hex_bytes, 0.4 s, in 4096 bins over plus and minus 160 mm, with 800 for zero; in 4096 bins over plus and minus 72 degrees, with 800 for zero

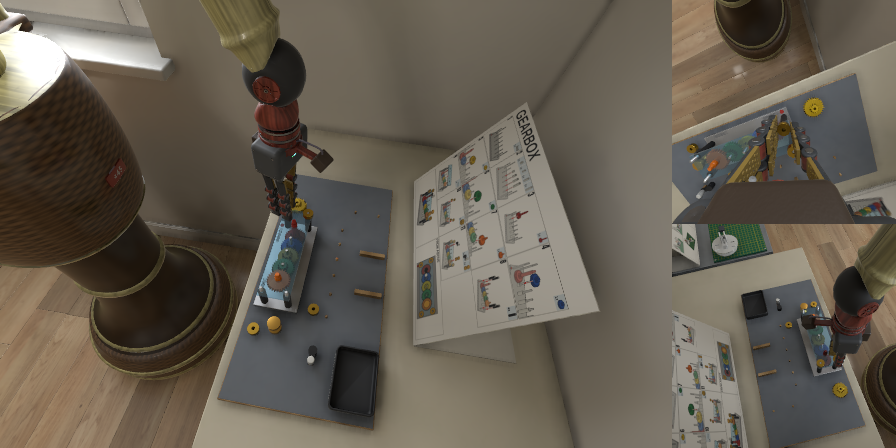R -69 507 397, -1 100 0, 48 0 88, 20. Base. Camera 606, 5 82 57, 100 -6 0

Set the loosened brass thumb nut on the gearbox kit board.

7FF7F97D6800800800E55800800800
